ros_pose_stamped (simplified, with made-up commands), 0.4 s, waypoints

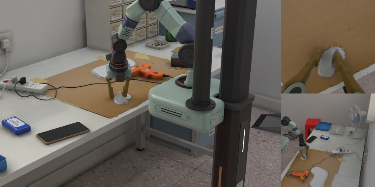R 369 30 20, 21 -18 -96, -64 -77 0, 31. Camera -730 1245 693, 58 -72 -38, -78 -63 0
pose: {position: {x: 0.3690, y: 0.0303, z: 0.0203}, orientation: {x: 0.931, y: -0.338, z: 0.131, w: 0.050}}
gripper: {position: 0.0313}

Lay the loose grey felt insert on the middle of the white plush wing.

pose: {position: {x: 0.3691, y: 0.0303, z: 0.0487}, orientation: {x: 0.931, y: -0.338, z: 0.131, w: 0.051}}
gripper: {position: 0.0713}
